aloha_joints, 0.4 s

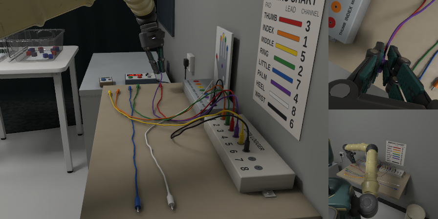R joints 110 2 59 65 -72 -83 -17, 896 84 895, 10 -26 -96, -95 27 -17, 10. Torso joints 525. Base. Camera 242 -920 1219, 52 76 -38, 83 -56 0
[1.919, 0.036, 1.037, 1.134, -1.254, -1.440, -0.300, 0.09, 0.525, 0.000, 0.000, 0.000]

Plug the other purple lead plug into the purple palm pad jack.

[1.976, 0.011, 0.921, 1.199, -1.397, -1.484, -0.399, 0.00, 0.525, 0.000, 0.000, 0.000]
